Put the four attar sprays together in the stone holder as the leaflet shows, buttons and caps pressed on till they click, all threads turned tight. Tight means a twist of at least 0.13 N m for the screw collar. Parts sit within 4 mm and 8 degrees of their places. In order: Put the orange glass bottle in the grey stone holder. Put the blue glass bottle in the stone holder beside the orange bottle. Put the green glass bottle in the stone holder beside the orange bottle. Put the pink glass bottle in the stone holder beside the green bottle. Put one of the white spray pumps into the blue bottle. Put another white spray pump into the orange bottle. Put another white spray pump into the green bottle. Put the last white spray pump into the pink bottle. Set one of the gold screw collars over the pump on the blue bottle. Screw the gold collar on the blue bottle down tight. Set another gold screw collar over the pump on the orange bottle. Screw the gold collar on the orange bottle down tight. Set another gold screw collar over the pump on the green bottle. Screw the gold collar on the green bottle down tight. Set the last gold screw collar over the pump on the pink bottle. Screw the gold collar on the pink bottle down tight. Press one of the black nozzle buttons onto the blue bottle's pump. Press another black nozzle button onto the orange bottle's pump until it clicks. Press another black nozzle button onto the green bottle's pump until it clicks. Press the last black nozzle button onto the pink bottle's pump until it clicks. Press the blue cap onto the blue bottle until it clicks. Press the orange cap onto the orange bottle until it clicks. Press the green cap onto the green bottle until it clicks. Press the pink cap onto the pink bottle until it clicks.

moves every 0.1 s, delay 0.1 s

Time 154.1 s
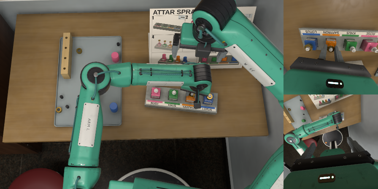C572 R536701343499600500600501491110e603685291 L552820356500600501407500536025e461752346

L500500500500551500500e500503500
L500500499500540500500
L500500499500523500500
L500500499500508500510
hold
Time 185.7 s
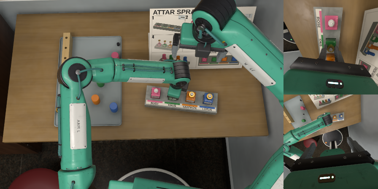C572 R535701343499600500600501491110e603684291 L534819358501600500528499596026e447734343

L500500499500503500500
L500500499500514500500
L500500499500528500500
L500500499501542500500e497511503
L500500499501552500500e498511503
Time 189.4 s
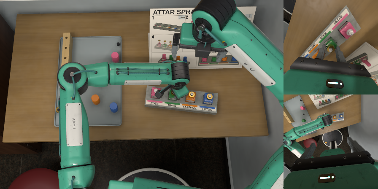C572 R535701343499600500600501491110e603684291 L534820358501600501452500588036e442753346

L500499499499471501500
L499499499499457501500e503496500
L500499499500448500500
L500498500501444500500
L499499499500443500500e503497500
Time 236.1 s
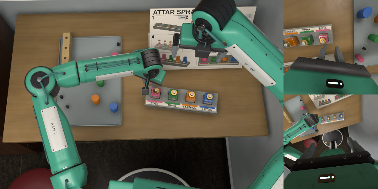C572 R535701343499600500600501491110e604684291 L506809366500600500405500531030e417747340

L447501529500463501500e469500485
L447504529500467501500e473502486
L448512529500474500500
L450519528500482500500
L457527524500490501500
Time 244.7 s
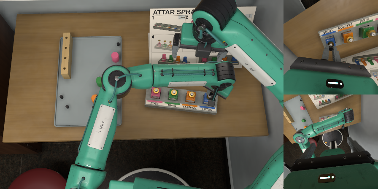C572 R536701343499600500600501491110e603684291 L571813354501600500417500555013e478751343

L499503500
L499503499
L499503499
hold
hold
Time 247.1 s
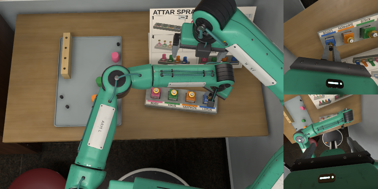C572 R536701343499600500600501491110e604684291 L571814354500600500417500555013e478752343

L499500499
L500502499
L500502499
L499502499
hold
L499500499500500499511
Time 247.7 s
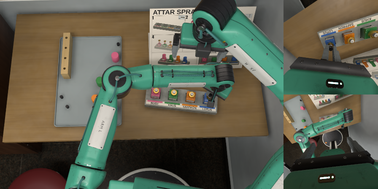C572 R536701343499600500600501491110e604684291 L571815354500600500417500555013e479752343

hold
hold
hold
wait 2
L499496499
L499492499
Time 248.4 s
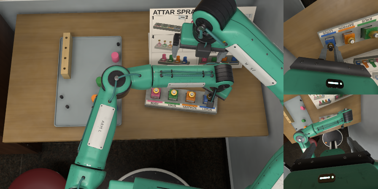C572 R536701343499600500600501491110e604684291 L571815354501600500417501555024e478753343

L497484499500499500500
L494479499500496500500e496489500
L485482499500491500500e487486501
L474489498500485500506
L459495498500477501500
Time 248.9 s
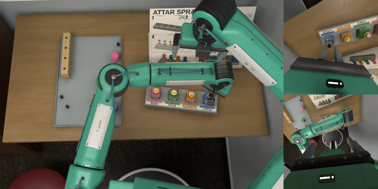C572 R536701343499600500600501491110e604684291 L568808354501600500413501550024e475748344

L448497498500470501500
L439499497500465500500e443494504
L435499496500462500500e438493500
L433499496499461500500e436492495
L433500496499461501500e437494491
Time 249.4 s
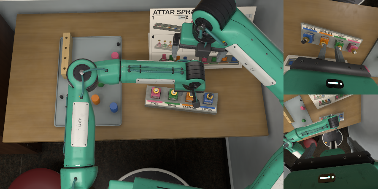C572 R535701343499600500600501491110e604684291 L541807353501600501400501497030e448744345

L433500496499461501500e437496487
L433499496500460501500e437495482
L433500496500460501500e438497478
L434499496499461501500e440499474
L433500497499461501500e441502470
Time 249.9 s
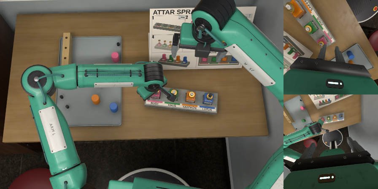C572 R535701343499600500600501491110e604684291 L506807351501600501427501432030e415741337

L433500497500460501500e442503465
L433499496500460501500e445505461
L434499496499461501500e448507458
L434499496499461501500e452509455
L434500496500461501500e455512452
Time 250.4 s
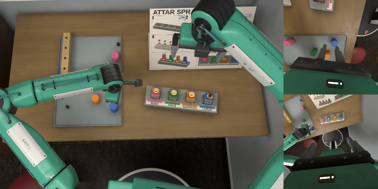C572 R535701343500600500600500491110e603684291 L471807350501600500490500400030e384742318

L435503496500461501500e459516451
L435508497500461501500e464518451
L437517496500462501500e471518453
L442524496500465501500
L452529497500471501500
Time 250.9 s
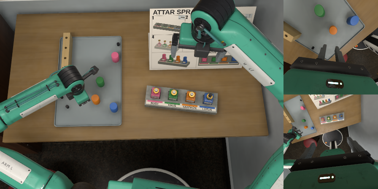C572 R535701343500600500600500491110e604684291 L436811348501600500558500418030e363751291

L462532498500477501500
L476530498500485501500
L488524498500492500500
L496516499
L499508499
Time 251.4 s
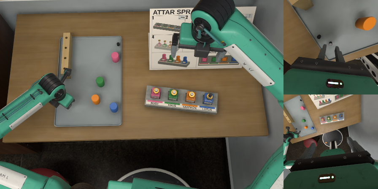C572 R535701343500600500600500491110e603684291 L419827348501600500583499445030e358758279

L501502499
hold
hold
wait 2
L502498499
L503498500
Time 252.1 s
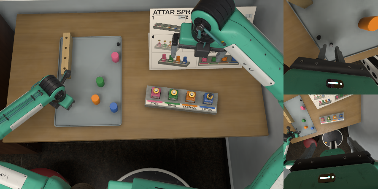C572 R535701343500600500600500491110e603684291 L418829348501600500584499445030e357759279

hold
hold
hold
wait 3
L501506498
L500512497
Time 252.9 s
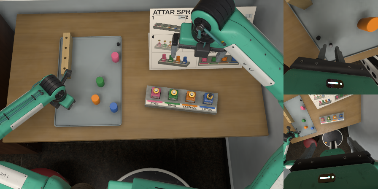C572 R535701343500600500600500491110e603684291 L419829348501600500584499445030e358759280

L500515498
L501513499
L501508499
hold
hold
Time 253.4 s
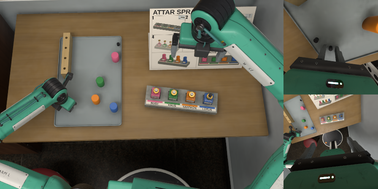C572 R535701343500600500600500491110e603684291 L419836348501600500583499445030e358760280

L501498499500500500470
hold
hold
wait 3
L501496499
L503491499
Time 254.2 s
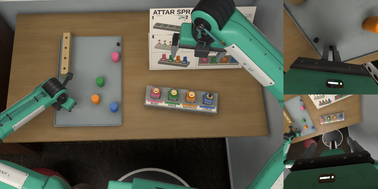C572 R535701343500600500600500491110e603684291 L419836348501600499583499445013e358760280

L510481499500499501500
L519470500500498501500e504489511
L532462502500498500500e509483521
L544459503500497500500
L555461503500496500500
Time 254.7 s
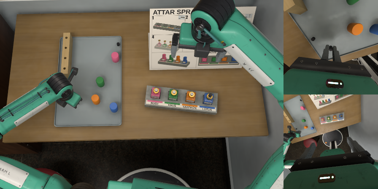C572 R535701343500600500600500491110e603684291 L429822348500600500585500447013e360756285

L563465504500495500500
L566476503500495500500
L567487503500495500500e541480552
L566495503500495499500e544484549
L566498504500495499500e549486547
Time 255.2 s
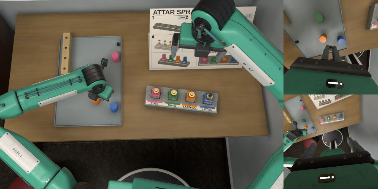C572 R535701343500600500600500491110e603684291 L462809350499600500589500455013e376745309

L566499503500495499500e553489544
L566499504501495500500e555490540
L567499504501495499500e558494536
L567500504500495499500e560496532
L566500504500495499500
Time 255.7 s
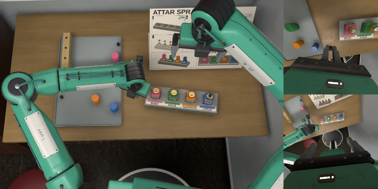C572 R535701343500600500600500491110e603684291 L497809352500600499593500464013e404738332

L566499504501495500500
L566499503501495500500e564500519
L566499504501495499500e563501514
L564499504501496499500e560502509
L559499504501496499500e556504505
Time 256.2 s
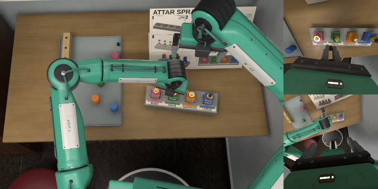C572 R535701343500600500600500491110e604684291 L532809354500600499596500472013e438737343

L549499503501496499500e548504502
L537500503500497499500
L522502502
L511505501
L504505501501499500500
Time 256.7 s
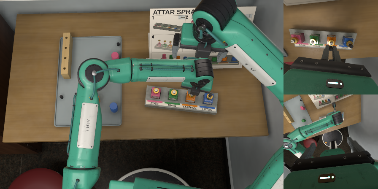C572 R536701343499600500600501491110e603684291 L552810356500600499597500477013e461739344

L500504500
L499502500
hold
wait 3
L499499499
L498499499
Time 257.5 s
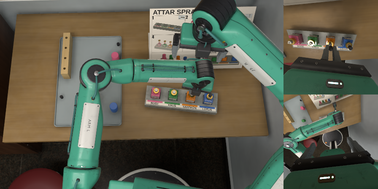C572 R535701343499600500600501491110e603684291 L553812356500600500598500478013e462740344

hold
L498499499
hold
hold
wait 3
L500502499
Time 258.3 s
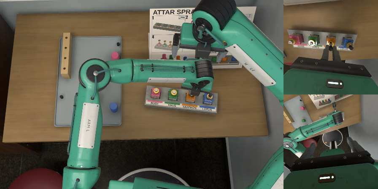C572 R535701343499600500600501491110e603684291 L552812356500600500598500478013e462740344

L500504499501499499500
L499505499
L499503500
L499503499
L500503499
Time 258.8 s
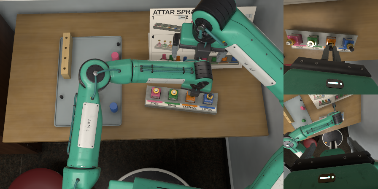C572 R535701343499600500600501491110e603684291 L552814356501600501598499479013e461741345

hold
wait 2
L499501499
L499503499
L499504499
L499506499
